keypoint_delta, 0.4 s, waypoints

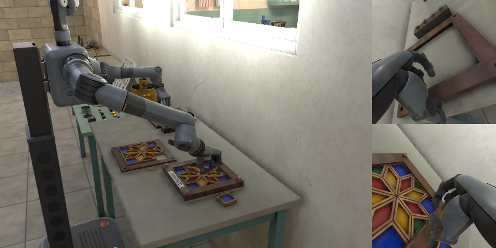R 81 643 1141, 14 99 5, 73 -14 67, 4, tips 17 32 107, 25 61 109, 6 44 74, -13 40 66. L -159 699 2042, 2 100 -2, -56 3 83, 28, tips 17 -16 108, 27 -77 109, 6 -44 75, -13 -40 67. Base. Camera 1547, -1 37 93, 100 2 0

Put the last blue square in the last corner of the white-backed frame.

R524519411501499507518495496t500500500i500500500m500500500r500500500 L500500500503500496498501504t500500500i500500500m500500500r500500500 B500500500
